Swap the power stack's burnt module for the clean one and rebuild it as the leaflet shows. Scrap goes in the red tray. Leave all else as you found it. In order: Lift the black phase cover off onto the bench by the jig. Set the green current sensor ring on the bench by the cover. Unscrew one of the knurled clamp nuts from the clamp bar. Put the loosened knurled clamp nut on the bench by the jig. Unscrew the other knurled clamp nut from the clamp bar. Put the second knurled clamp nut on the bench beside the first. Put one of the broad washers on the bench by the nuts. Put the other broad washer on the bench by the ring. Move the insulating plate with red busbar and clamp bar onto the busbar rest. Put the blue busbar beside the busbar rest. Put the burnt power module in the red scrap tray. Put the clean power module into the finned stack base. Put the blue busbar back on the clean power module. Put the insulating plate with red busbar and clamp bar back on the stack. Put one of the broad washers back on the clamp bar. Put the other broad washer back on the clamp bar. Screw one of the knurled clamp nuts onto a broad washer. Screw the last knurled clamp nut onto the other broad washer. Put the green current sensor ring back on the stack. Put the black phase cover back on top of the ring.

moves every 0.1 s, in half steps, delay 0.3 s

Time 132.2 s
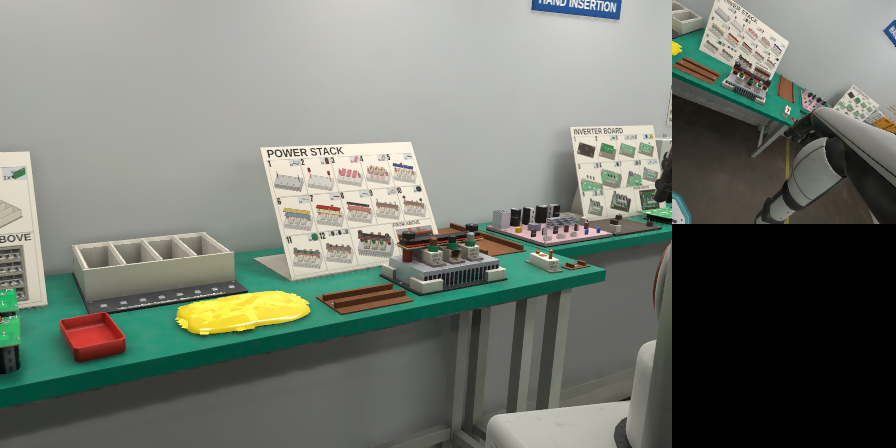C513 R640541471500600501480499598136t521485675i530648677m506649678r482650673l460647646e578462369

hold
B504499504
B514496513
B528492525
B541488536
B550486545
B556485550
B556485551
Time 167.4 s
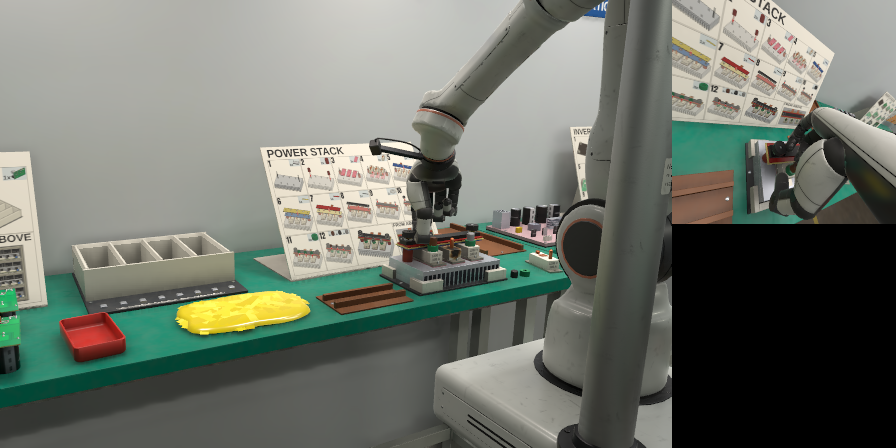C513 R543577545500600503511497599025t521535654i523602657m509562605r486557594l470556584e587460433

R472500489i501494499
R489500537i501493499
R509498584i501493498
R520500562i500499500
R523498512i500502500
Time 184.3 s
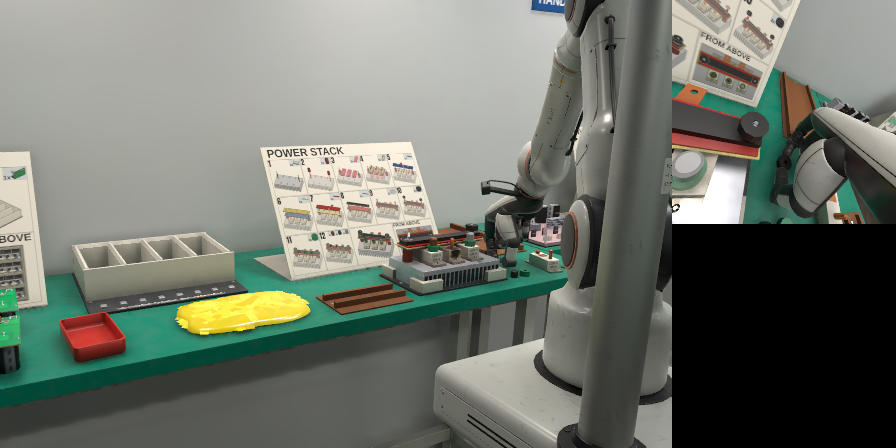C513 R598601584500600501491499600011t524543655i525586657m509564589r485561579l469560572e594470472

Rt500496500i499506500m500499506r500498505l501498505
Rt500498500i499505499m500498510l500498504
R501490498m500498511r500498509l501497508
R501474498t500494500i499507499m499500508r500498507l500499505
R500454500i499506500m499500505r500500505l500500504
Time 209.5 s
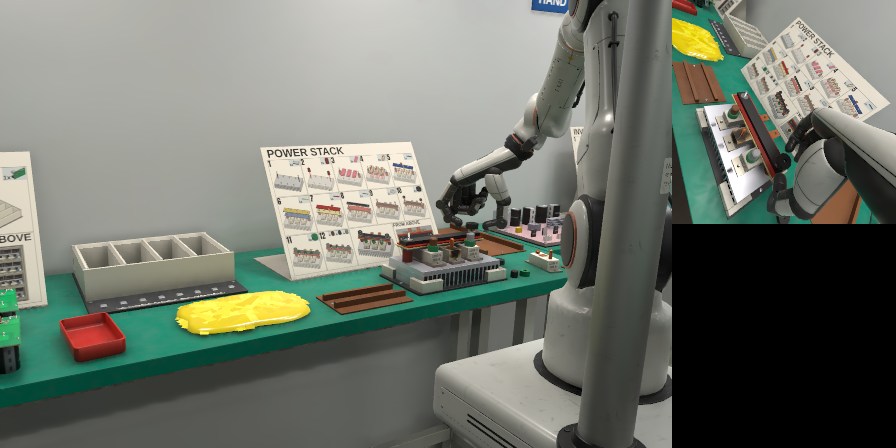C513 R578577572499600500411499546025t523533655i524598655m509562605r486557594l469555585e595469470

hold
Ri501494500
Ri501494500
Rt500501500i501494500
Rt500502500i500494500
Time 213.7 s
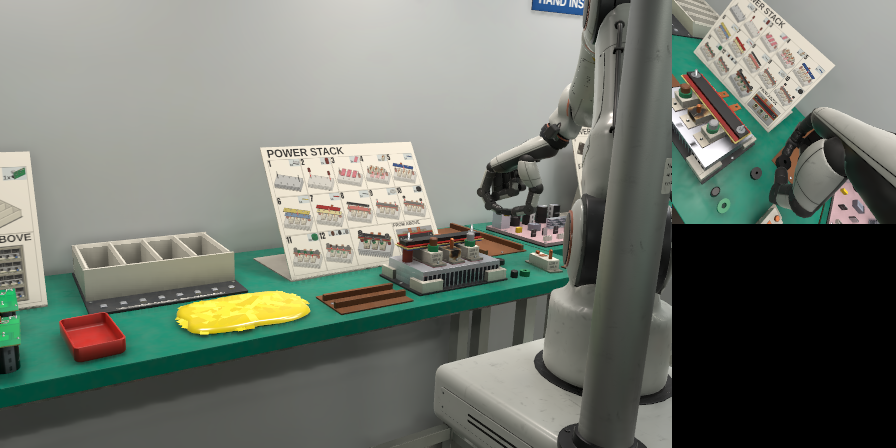C513 R602573586497600500429498570010t525543655i526585657m509564589r485560580l469560572e602473475

R503570497
R501554498
R499542497
R499528497
R499514497
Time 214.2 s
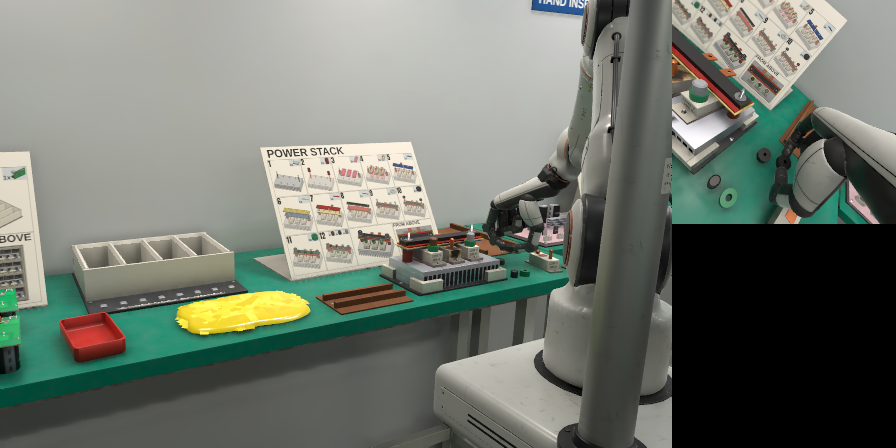C513 R605595588499600500436499577010t525543655i526585657m509564589r485560580l469560572e604478481

R499504497
hold
hold
Rt501505498i501494497
Rt500502499i500498499
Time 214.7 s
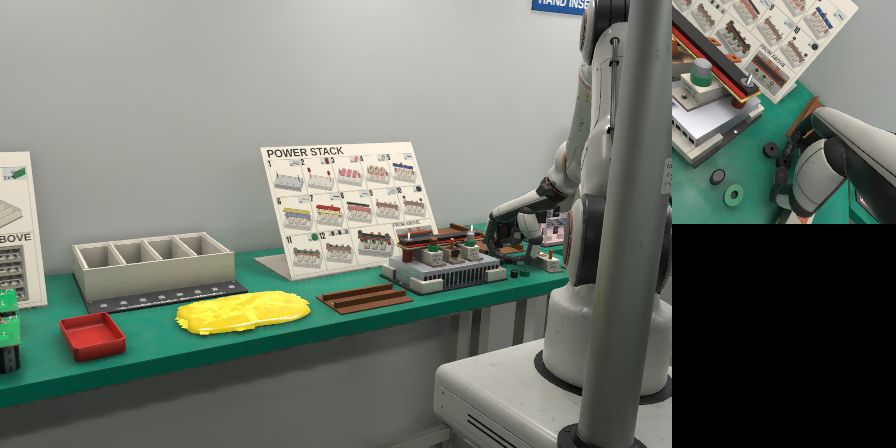C513 R605601588499600501436498577010t525543655i526585657m509564589r485560580l469560572e605480484

Rt500499500i500501500
Rt500499500
Rt500498500i500502500
Rt500498500i500502500
Rt500494500i499507499m500499502r500499502l500499502
Rt500497500m500499508r500498506l500500504
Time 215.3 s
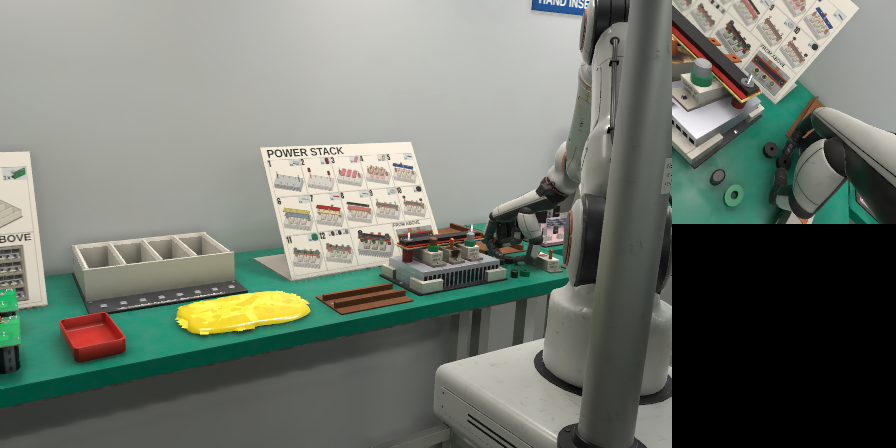C513 R605601588499600501436498577013t524541655i525587657m509564589r485560580l469560572e605480484

Rt499500500m500499508r500499505l501497507
Rt500503500m500500509r500498509l502496506
Rm500500508l501498506
Rm500500506r500499506l501499505
Rm500500504l500500503
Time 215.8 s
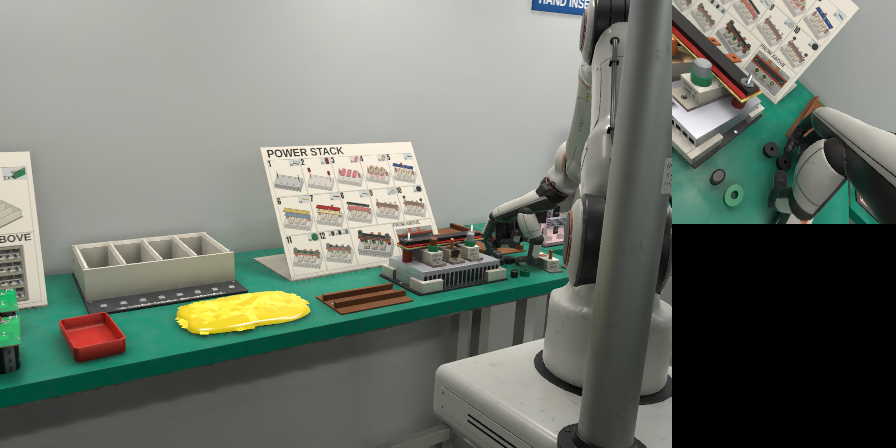C513 R605601588499600501436498577019t524538655i524594657m509562597r485559586l469557578e605480484

Rr500500502
Rl500500501
R501494498t500502500i500497500l501500501
R501480498t500504500i500495500
R499460497t500504500i500495500
R499438497t500503500i501495500
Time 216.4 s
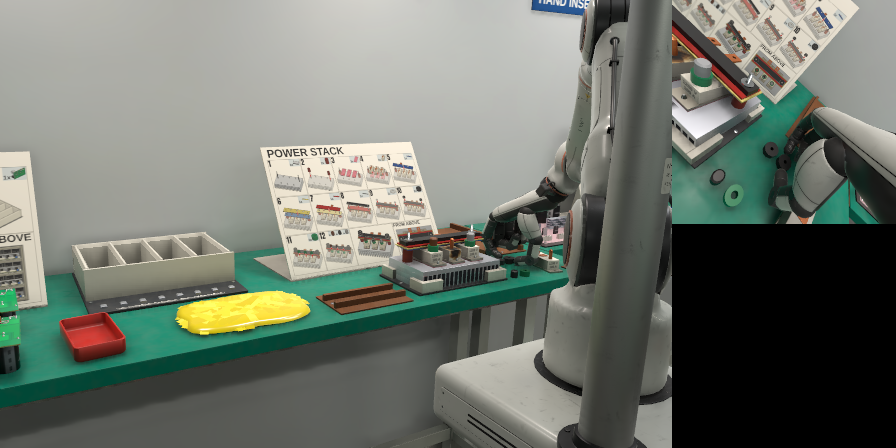C513 R605601588499600501436498577017t524540655i524594657m509562605r486557594l469555584e605480484

R495422496500502500500t500502500
R490408494500504500500t500502500
R481406488500506500500t500499500
R465416479498512499500t500501499i500497499m500500499r500500499l500500499
R447440470498518499500t500501500i500499500m500500501r501500500l500501500
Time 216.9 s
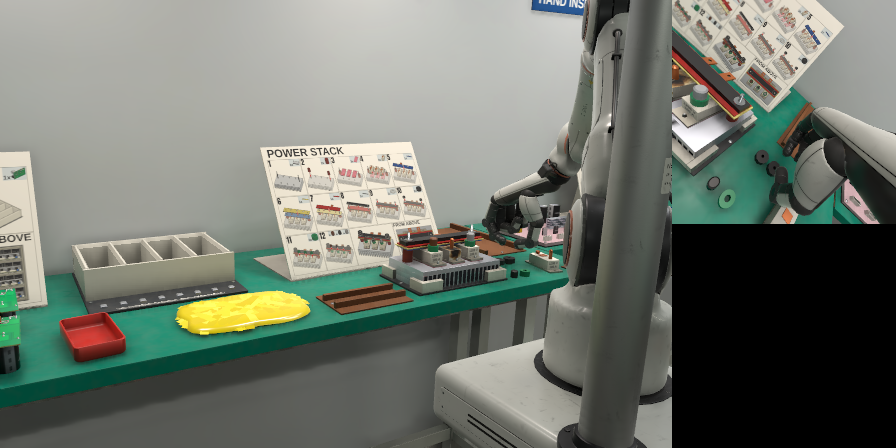C513 R605588588499600502437498577009t524544655i525587657m509562605r486557594l470555585e603475478

R430466461500522500500t500502499i500498499m499500500r500500499
R418488452500526500500t500502500i500501500m500500501r500500501l500500501
R413498448500530500500
R413498449500530500500
R425496457500526500500
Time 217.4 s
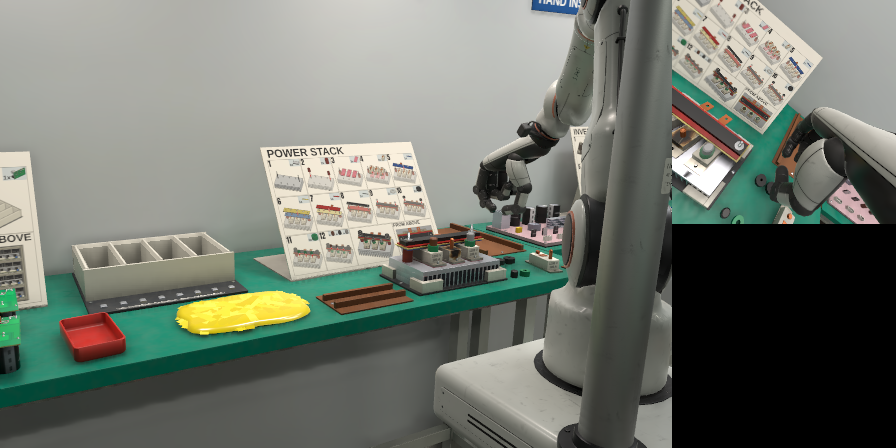C513 R593570581499600502448498585006t524546654i526585656m509562605r486557593l470556585e595466462

R437496464500522500500
R444498467498518499500
R444500467498518499500
R447498470500518500500
R449498471499518502500
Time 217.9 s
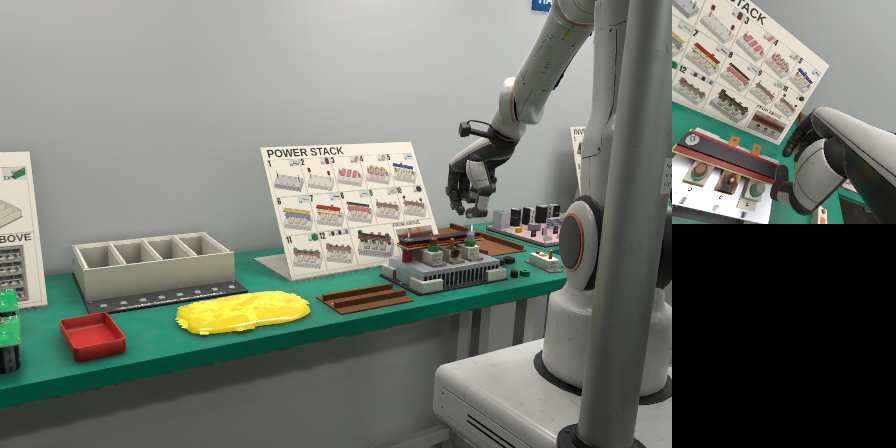C513 R572570569499600502472498596006t525547654i526586656m509562606r486557594l469555585e588461445

R449498471499518502500
R447500470500518500500
R446498467500518500500
R446498467500520500500
R442500468498520499500
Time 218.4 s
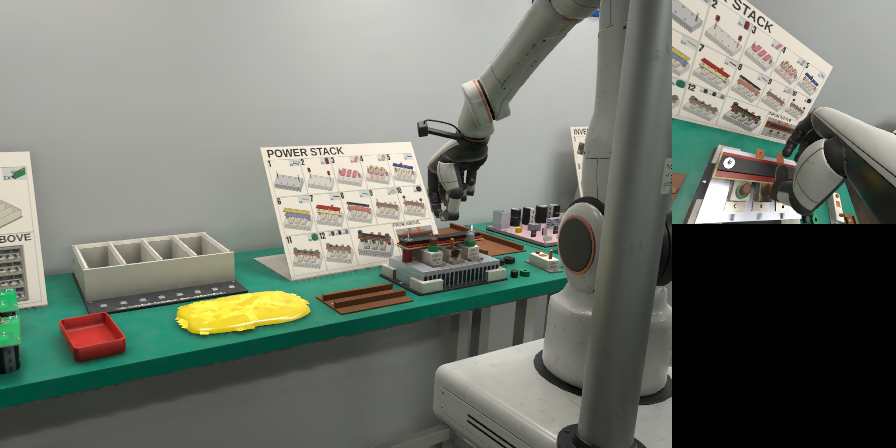C513 R557570561499600502489498599006t525547654i526586656m509562606r486557594l469555585e586460437

R444504469498520499500
R463512479500512500500
R485516490499504502500
R497512497
hold
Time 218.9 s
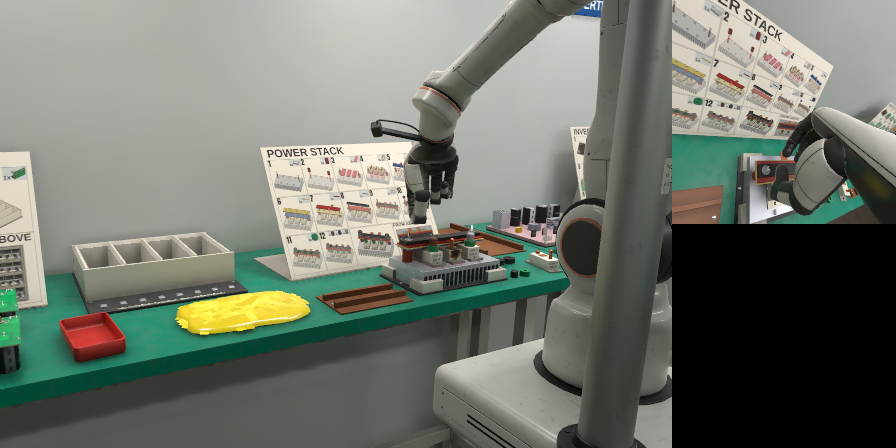C513 R542570552500600502508498600006t525547654i526586656m509562606r486557594l469555585e586460435

hold
R503498499500500500500
hold
R500500500
R500500500
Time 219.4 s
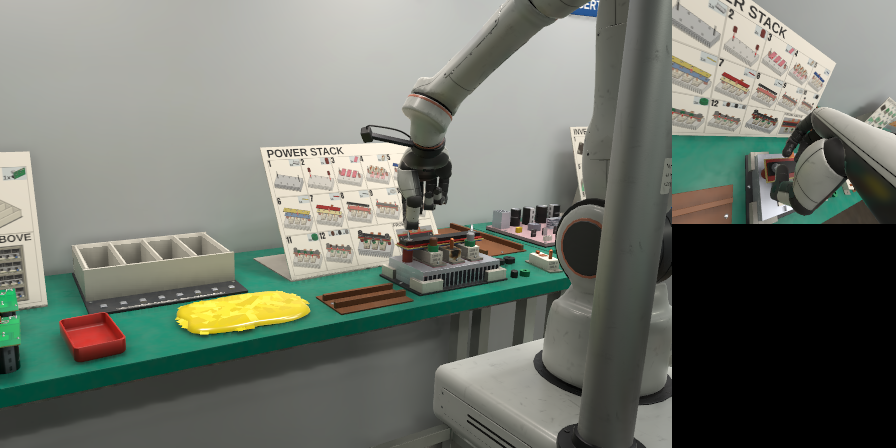C513 R540572551500600502510498599006t525547654i526586656m509562606r486557594l469555585e585460436

hold
hold
hold
R503500499
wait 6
R501514498500502500500
R501530498
R501532498
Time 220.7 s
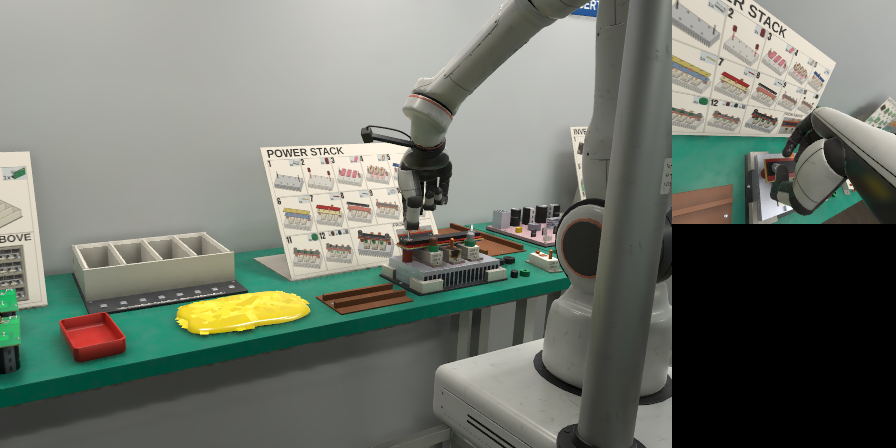C513 R540573551500600502510498599006t525547654i526586656m509562606r486557594l469555585e585460436

R501524498
R501510498
hold
hold
R503502499
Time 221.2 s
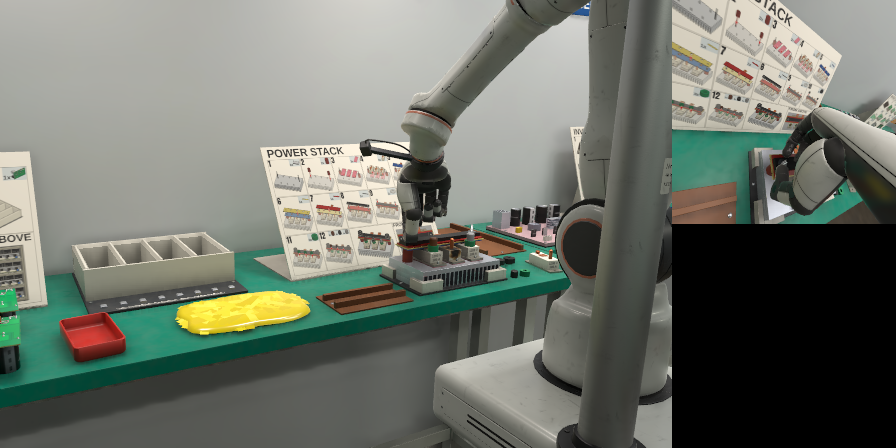C513 R540579550500600502511498599006t525547654i526586656m509562606r486557594l469555585e583460439

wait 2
R501504498i499500501
R501506498
Rt500500501
R503506499
hold
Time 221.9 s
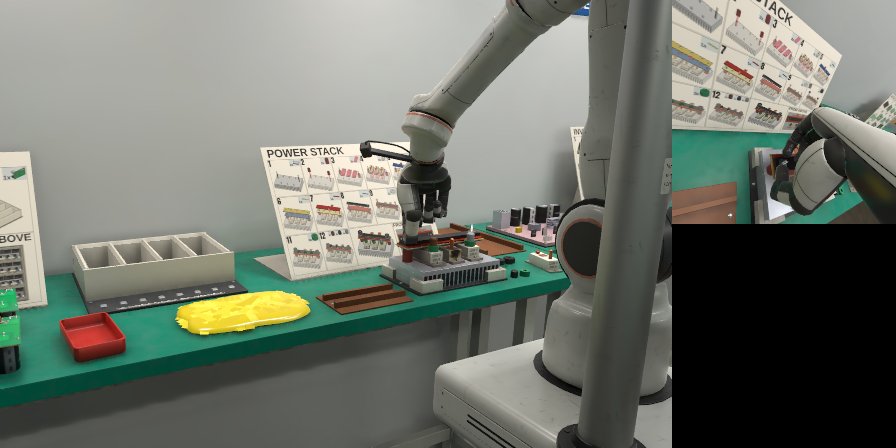C513 R540579550500600502511498599005t524547654i525586656m509562606r486557594l469555585e583460440

hold
Rt500504501i500496501
Rt500504500
Rt500504500i500495500
Rt500499500i501495500
Ri500495500
Ri500499500l501500499
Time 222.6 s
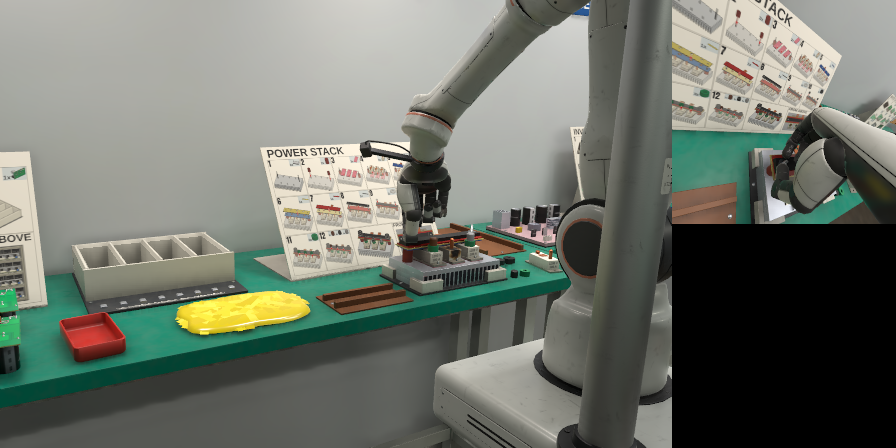C513 R540579551500600502511498599002t524550655i525584657m509562606r486557594l469555585e583460440

Rt500503499i500499499m500500498r500500498l501500498
Rt500504499i500498499m500499495r500500496l501500496
Rr500500496
Rm500500495r500500496l501501496
Rm500500495r500500496l501501496
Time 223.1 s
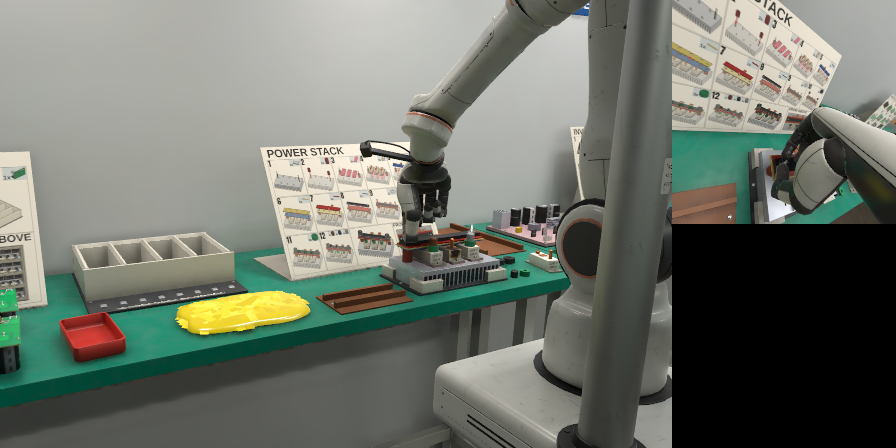C513 R540579551500600502511498599001t524549654i526582656m509562605r486557594l470555584e583460440

hold
Rt501503499m500500496r500501496l500501497
R502498496
R502486496m500501497r500501497l500501497
R503472499m500501497r499501497l500501498
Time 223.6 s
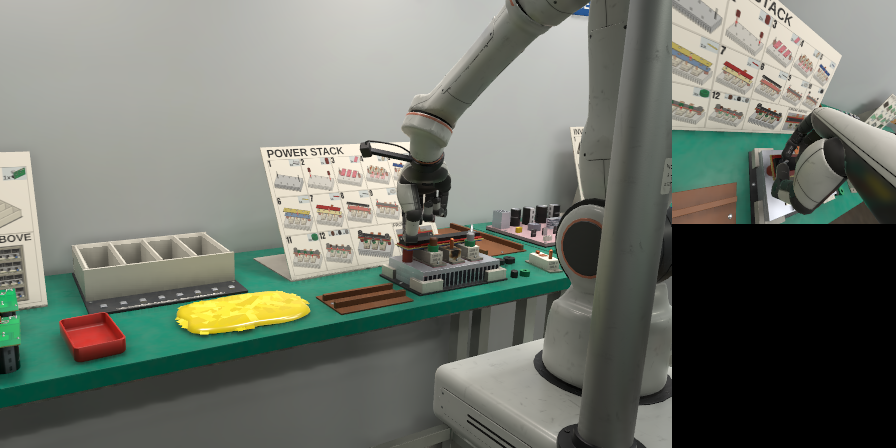C513 R540579551500600502511498599000t524550654i526582656m509561597r486557587l470557578e583460440

R502462501t500503499i501496498m500502498r499502498l500501498
R506460502r499502498
R514460508500498500500m500501499
R535466521500496500500
R561482536500494500500
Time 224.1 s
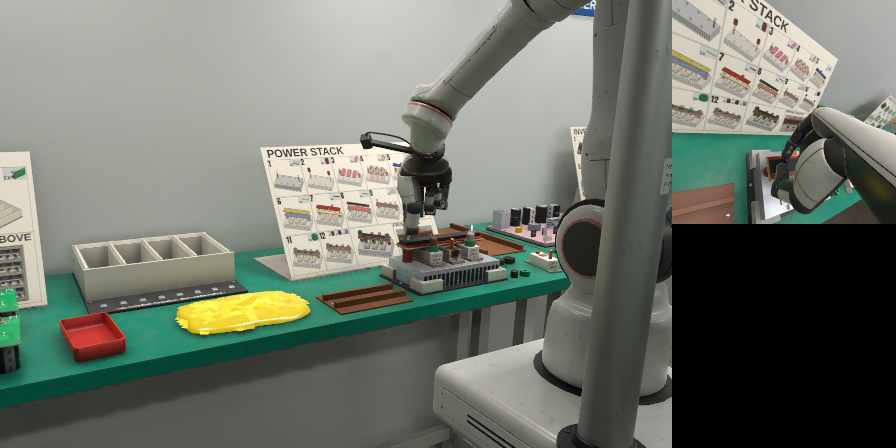C513 R540574550500600502511498599001t525550654i526582657m509563592r486558582l469558574e584460437

R579494545500492500500
R590498549500490500500
R592500550500490500500
R595500554500490500500
R594498551502490501500
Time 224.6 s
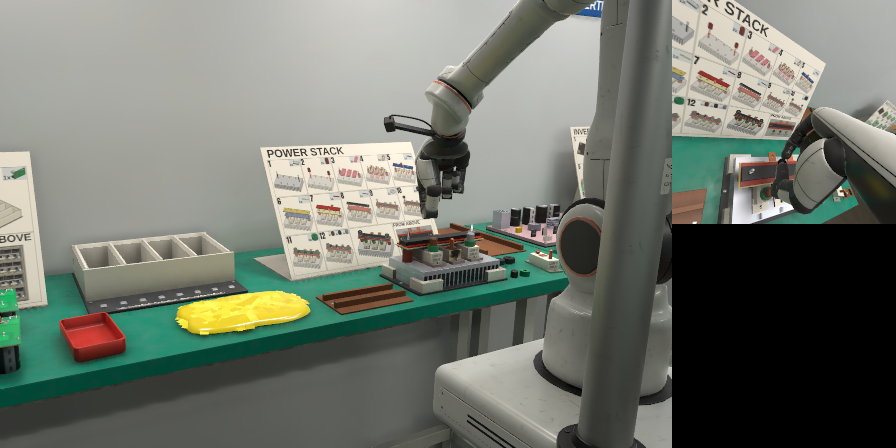C513 R552568558500600502506498600001t525550655i526582656m509564591r485560581l469559574e586460436

R594498551503490499500
R585510545503492499500
R571532537503494499500
R555558529503494499500
R536584519
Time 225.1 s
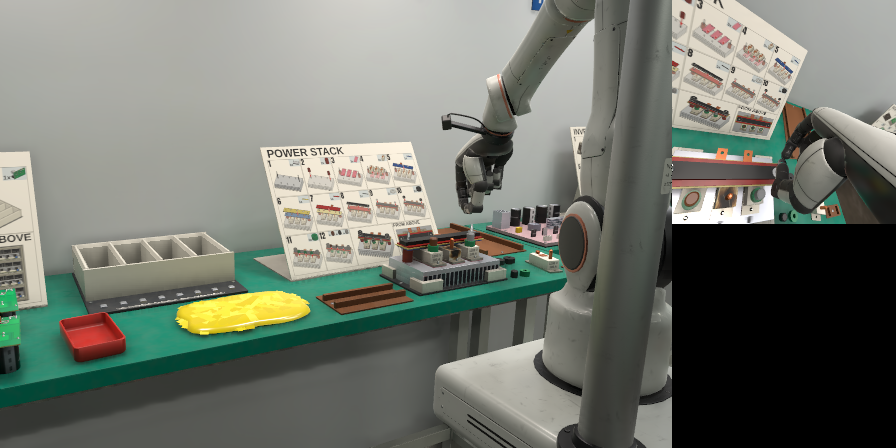C513 R577568572499600501496499600001t525550655i526582656m509564591r485560581l469559574e587461445

R520596510
R508594501
R503576497503500499500
R500562496
R497542497
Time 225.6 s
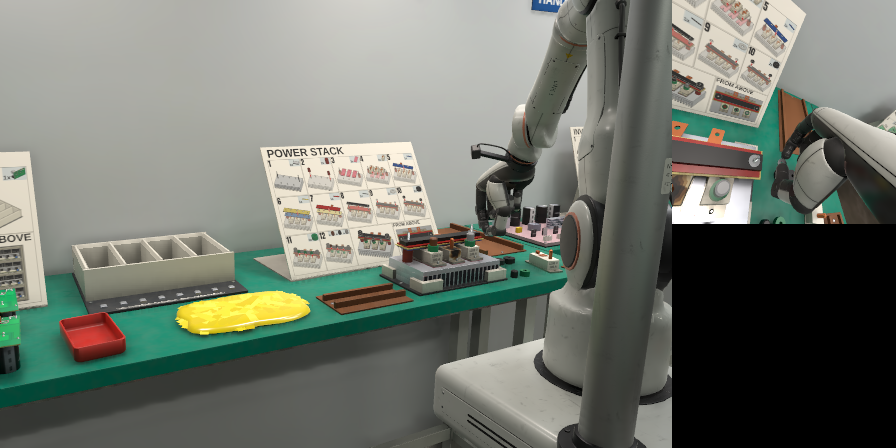C513 R590585580499600501492499600001t525550655i526582656m509564591r485560581l469559574e591465461

R495526496
R497512497m500500501
Rt500502499i500498499m500499502r500500501l501499502
Rm500499503r500500503
Rm500499503l501499503
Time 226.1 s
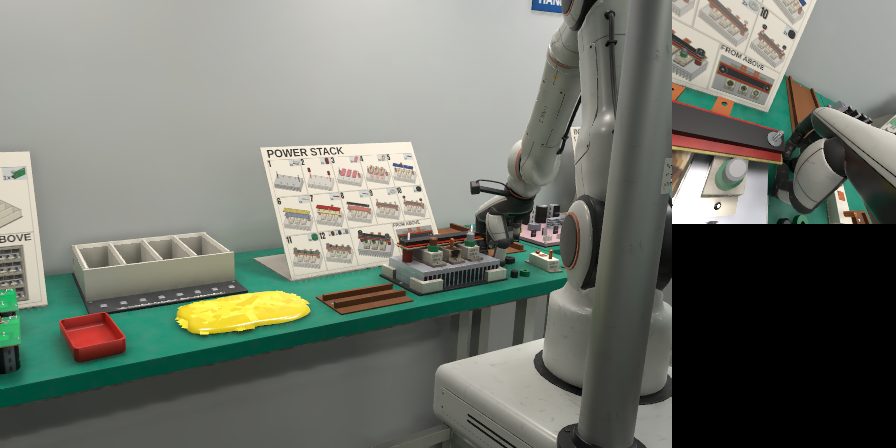C513 R591600580499600502492498600001t525550655i526582656m509564591r485560581l469559574e592469469

Rm500500503r500500502
hold
hold
R498498499
hold
hold
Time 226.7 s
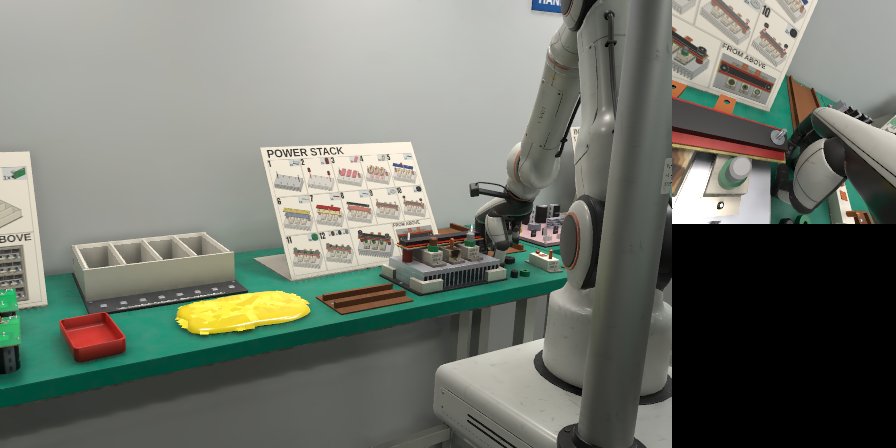C513 R591601580500600502492498600001t525550655i526582656m509563596r486559585l470557577e592469470

hold
Rt500501500i500499500
Rt501500500i500499500
R499500497t500499500i500501500
Rt500498500i500502500
Rt500496500i500504500m500500501r500500501l500500501
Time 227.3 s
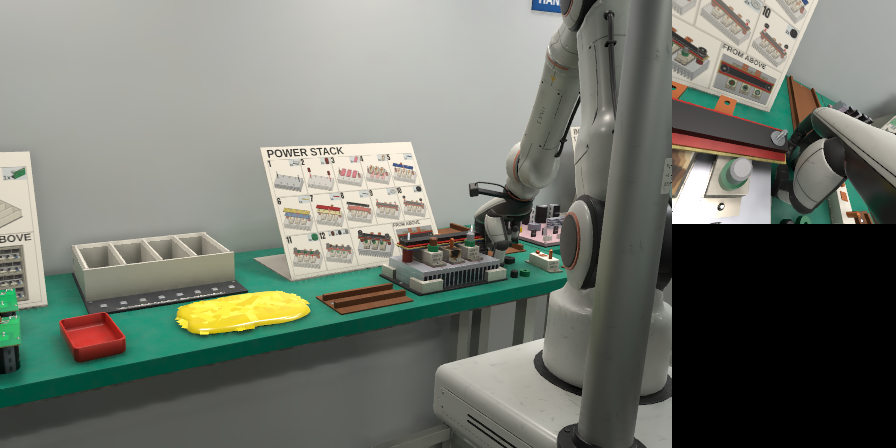C513 R591601580500600502492498600001t525550655i526582657m509563596r486559585l470557577e592469470

Rt500497500m500499504r500498504l500498503
Rt500499500i500503500m500498505r500497505l500498505
R501494498i499501500m499500507r500498504l501498504
R500478500r500500503l501500502
R500460500r500500503l501500502
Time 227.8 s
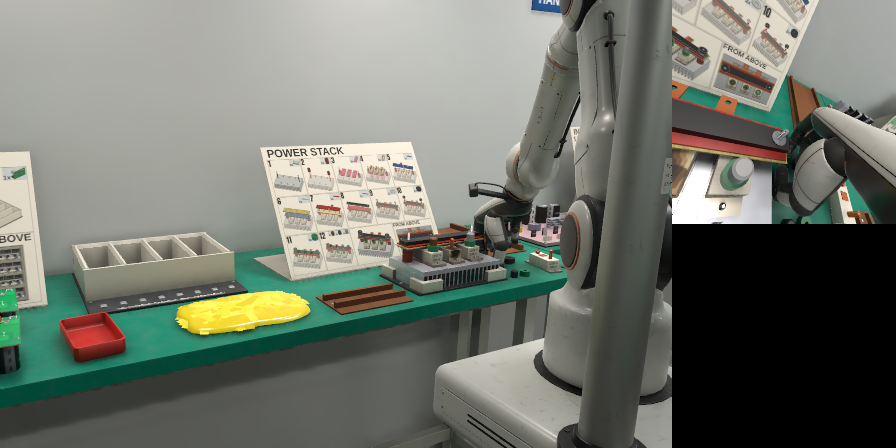C513 R591601580500600502492498600006t525546655i526586657m509562599r486558588l469556579e592469470

R501436498500496500500m500500502l500500502
R498418495498492499500r500500502l500500502
R494406493498484499500
R489406491500472500500
R481422488499460502500
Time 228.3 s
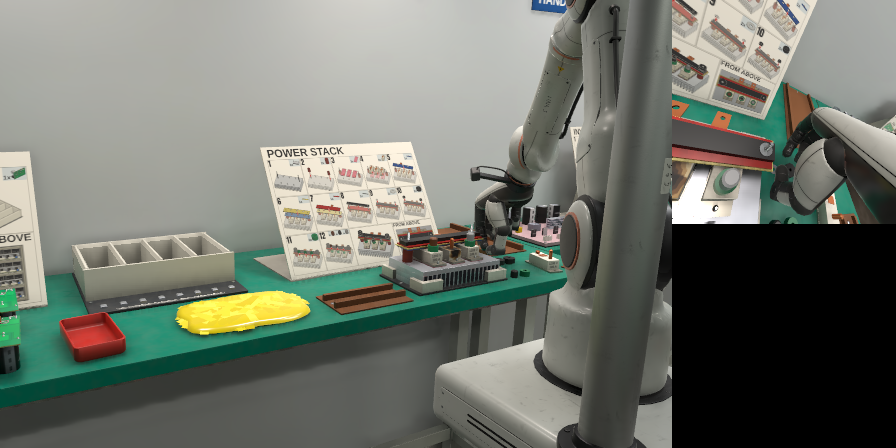C513 R590590580500600502490498599006t525547655i525587657m509561605r486556593l470555584e591467465

R476444486497450501500
R476470484497444501500
R474486483498442504500
R473496482498442504500
R473498482498440504500
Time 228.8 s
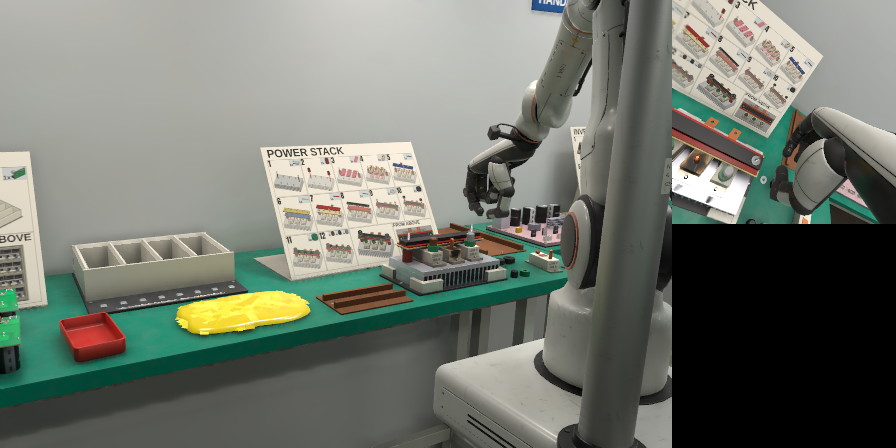C513 R586570577501600502457498590006t525547655i525587657m509561605r486557594l470555585e591463455

R474502483498446504500
R477504487497454503500
R484510491497468503500
R491516494498484504500
R497512497499494502500
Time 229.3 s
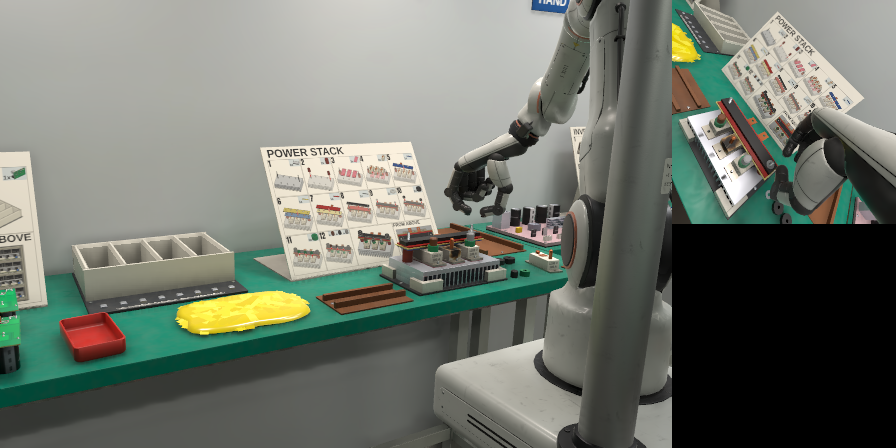C513 R579570572499600502417498556006t525547655i525587657m509561605r486557594l470555585e594466462

R499504497
hold
hold
hold
R501516498
R500532500
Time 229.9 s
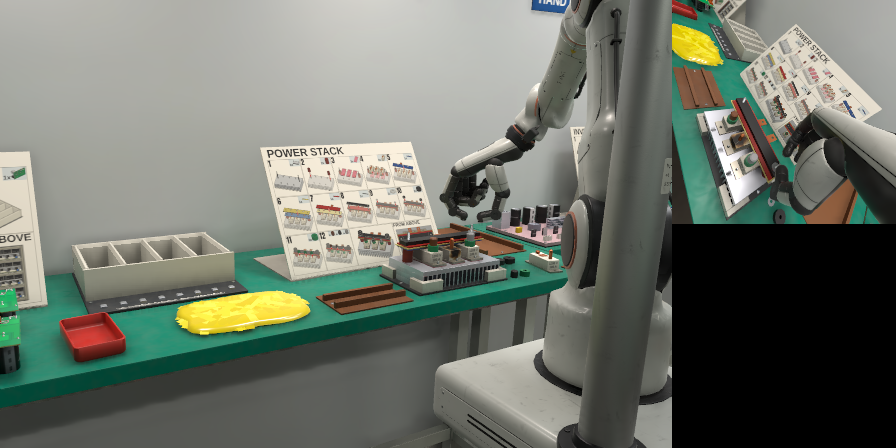C513 R577572571498600501411498546006t525547655i525587657m509561605r486557594l470555585e594468467

R498532499
R499520497
R500510496
Ri500499500
R501502498
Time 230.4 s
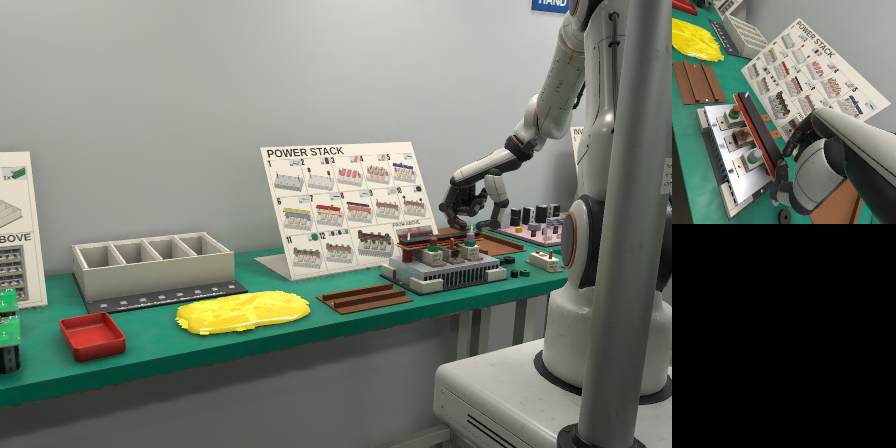C513 R577578571498600501411498546006t525547655i525587657m509561605r486557594l470555585e595469469

hold
Rt499503500i500498501
Rt500505500i501495501
hold
Rt500499500i500495500
Ri500495500
Rt500501498i500498499r500500499l501500499
